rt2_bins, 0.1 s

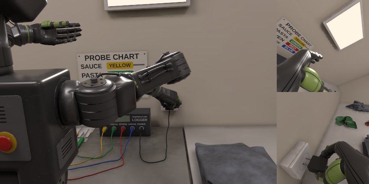R 678 -392 946, 60 -1 -80, -1 -100 0, 33, tips 15 22 124, 23 71 125, 7 71 125, -10 43 56, -22 42 51. L 365 -64 1337, 5 -99 9, -100 -4 9, 96, tips 15 12 123, 21 -106 124, 4 -106 125, -13 -107 122, -28 -104 102. Base. Camera -532 -387 1325, 96 11 -25, 10 -99 -5

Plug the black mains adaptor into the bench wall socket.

0 129 128 128 128 128 128 205 128 128 128 128 128 128 128 128 128 128 128 128 128 128 128 128 128 128 128 128 128 0 128 128 128 128 128 128 128 128 128 128 128 128 128 128 128 128 128 128
